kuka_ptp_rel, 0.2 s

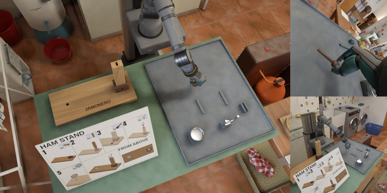R joints 23 19 24 101 27 42 -73, 514 63 53, 1 -8 -100, 59 80 -6, 7, tips 13 25 104, 13 53 105, 6 36 54. Torso joints 464. Base. Camera 896 -355 1087, -36 14 -92, 34 94 1

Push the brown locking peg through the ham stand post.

PTP_REL {A1 -0.16, A2 3.35, A3 -2.93, A4 -6.87, A5 -7.59, A6 8.51, A7 -0.94}
GRIP(0.0)
SET_thumb({thumb_x 1.0, thumb_y -0.9, thumb_z -0.8})
SET_middle({middle_x 0.0, middle_y 1.0, middle_z -0.8})
